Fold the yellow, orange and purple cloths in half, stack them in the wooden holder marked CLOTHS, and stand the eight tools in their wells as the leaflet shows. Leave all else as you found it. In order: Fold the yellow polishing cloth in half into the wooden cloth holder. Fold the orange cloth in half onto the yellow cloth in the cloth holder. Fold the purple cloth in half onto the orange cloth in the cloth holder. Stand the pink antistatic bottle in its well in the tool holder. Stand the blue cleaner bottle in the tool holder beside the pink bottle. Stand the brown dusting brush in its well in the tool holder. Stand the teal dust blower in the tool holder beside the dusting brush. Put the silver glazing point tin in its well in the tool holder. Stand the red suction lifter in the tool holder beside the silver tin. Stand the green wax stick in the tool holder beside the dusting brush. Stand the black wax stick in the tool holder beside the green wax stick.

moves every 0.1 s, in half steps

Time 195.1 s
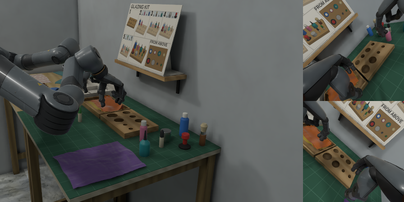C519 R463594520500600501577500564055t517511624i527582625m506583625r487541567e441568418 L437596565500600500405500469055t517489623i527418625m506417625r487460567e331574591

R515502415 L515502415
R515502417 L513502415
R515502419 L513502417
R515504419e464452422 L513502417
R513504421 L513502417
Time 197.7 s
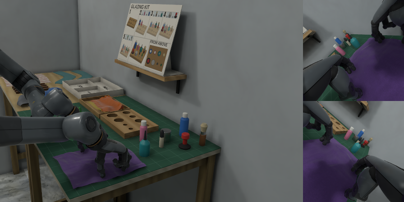C519 R473628450504600503577495564055t517511624i527582625m506583625r487541567e396555368 L449628487506600502407506463055t517489623i527418625m506417625r487460567e366586548

R498502502 L500502500
R498506502500500498500 L498504500
R498508504 L498506500
R498506504 L498506500
hold
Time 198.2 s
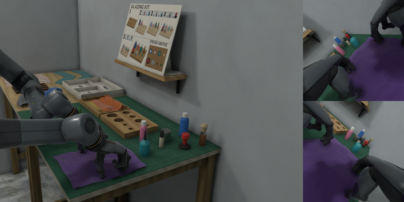C519 R473629451504600503577495564055t516511624i527582625m506583625r487541567e395557369 L449629487506600502407506463055t517489623i527418625m506417625r487460567e366586548

hold
Rt501505500i500497500m500497500 Lt500496500i500503500m500503500
Rt501507500i500495500m500495500 Lt500494500i500505500m500505500
Rm500495500 L500500500m500505500
Ri500495500m500495500 Li500505500m500505500
Ri500495500m500495500 Lt500496500i500505500m500505500
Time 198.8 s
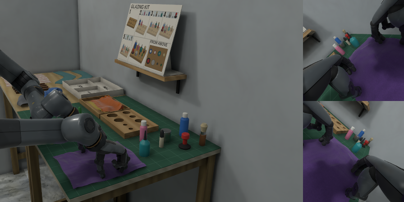C519 R473629451504600503577495564047t516514624i526577625m506577625r487541567e395557369 L449629487506600502407506463044t517484623i526423625m506423625r487460567e366586548

Rt501505500i500495500m500494500 Lt500497500i500505500m500505500
Ri500495500m500495500 Lt500496500i500505500m500505500
Ri500495500m500494500 Lt500496500i500505500m500505500
Rt500506500i500495500m500494500 Lt500496500i500505500m500505500
Ri500495500m500494500 Lt500496500i500505500m500505500
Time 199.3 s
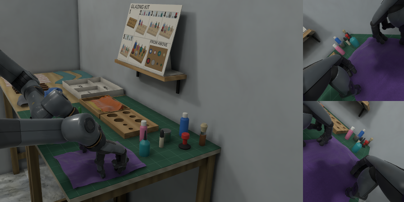C519 R473629451504600503577495564037t516515624i526570625m506569625r487541567e395557369 L449629487506600502407506463032t517479623i526431625m506430625r487460567e366586548

Rt500506500i500495500m500494500 Lt500496500i500505500m500505500
Rt501507500i500495500m500494500 Lt500496500i500505500m500505500
Rt501508500i499495500m500494500 Lt500496500i500505500m500505500
Rt501505500i499495500m500494500 Lt500496500i500505500m500505500
Rt501502500i499494500m500494500 Lt500496500i500505500m500505500
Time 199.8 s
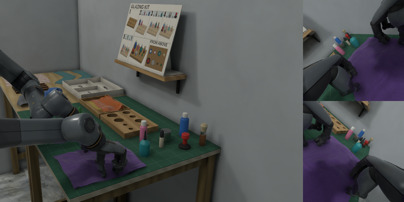C519 R473629451504600503577495564026t516519624i525562625m506560625r487541567e395557369 L449629487506600502407506463019t517474623i525438625m506438625r487460567e366586548

Rt500502499i499494500m500494500 Lt500496500i499505500m500505500
Ri499494500m500494500 Lt500496500i499505500m500505500
Ri499494499m500494499 Lt500495500i499506500m500505500
Ri499494500m500494500 Lt500495500i499506500m500506500
Ri499494500m500495500 Lt500495500i499506500m500506500
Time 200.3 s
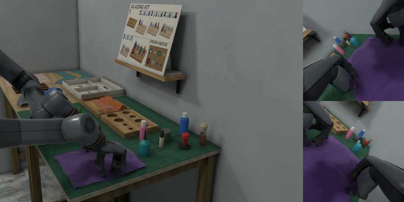C519 R473629451504600503577495564017t516518624i524553625m506551625r487541567e395557369 L449629487506600502407506463005t517467624i524446625m506446625r487460567e366586548

Ri500495499 Lt500495500i499506499m500506500
Rt501513499i500495498m500496498r500500499 Lt500495500i500505499m500505500
Rt503529493i499489495m500489493r500500497 Lt500495500
Rt505542485i499485492m500483489 Lt500495500i500498500m500498500
Rt505537484i499486492m500485490r500500497 Lt500498499i500499500m500498499
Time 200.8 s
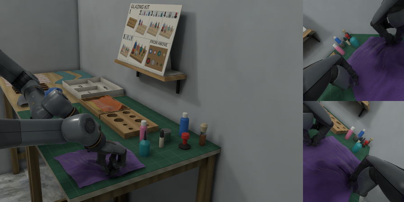C519 R473629451504600503577495564000t516534622i523543622m506540620r487541565e395557369 L449629487506600502407506463000t517462624i524450625m506451625r487460567e366586548

Rt505532485i499485492m500490493r500500497 Lt501494498i500504498m500503498r500500499
Rt505530485m500492494r500500497 Lt502482493i499511496m500511495r500500497
Rt505530485r500500497 Lt504468485i499516492m500516491
Rr500500497 Lt506461479i498520490m500518489r500500497
Lt503479492i499510496m500506496r500500497
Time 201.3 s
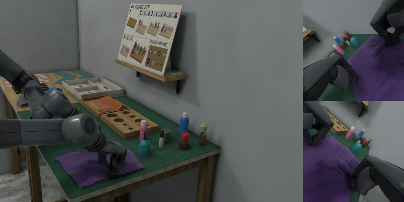C519 R473629451504600503577495564000t517538621i523546623m506537619r487541560e395557369 L449629487506600502407506463000t516459623i524452624m506455623r487460564e366586548

Rr500501497 Lt503482492i499507496m500503496r500500497
Lt501497499i500498500m500495501r500500497
Rr500501498 Lt501496498i500499499m500497500r500500497
Rr500501499 Lt501494497i500502499m500500499
Rr500501499 Lt500500499i500500499m500498501r500499497
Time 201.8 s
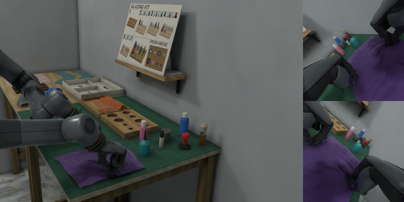C519 R473629451504600503577494564000t517538621i523546623m506537619r487542557e395557369 L449629487506600502407506463000t516459622i524448625m506451623r487460559e366586548

Lr500499499
Li500501500r500499500
Li500501500r500500502
Lm500501500r500500502
Lr500500502
Lt500498500
Li500501500r500500501
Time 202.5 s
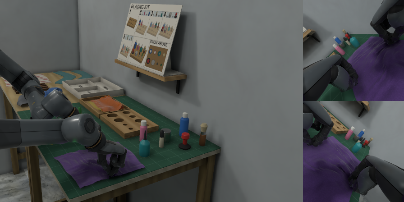C519 R473629451504600503577494564000t517538621i523546623m506537619r486543557e395557369 L449629487506600502407506463000t516460622i524448624m506450625r487459561e366586548

hold
Lt501498500
Li500502499m500501499
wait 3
Lt501498499m500502499
Lt501497499i500502499m500501499
hold
Lt501497500
Lm500501500
hold
Li500503500
hold
hold
